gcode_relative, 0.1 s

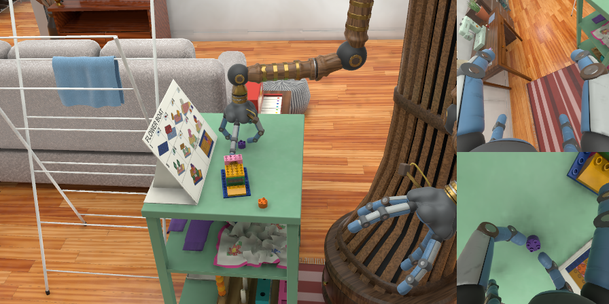R 496 -400 785, 3 4 -100, 75 -66 0, 40, tips 0 -30 163, 146 0 157, 0 29 163, -143 0 160. L 589 491 1042, 71 -27 -65, -29 -95 8, 195, tips 0 110 179, 110 0 179, 0 -110 179, -110 0 179. Base. Camera 1195 1073 1869, -33 -75 -57, -90 44 -7

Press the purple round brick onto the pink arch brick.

T1 G91 G1 X0.1 Y0.1 Z-5.2 A0.0 B0.0 C0.0 S39.8
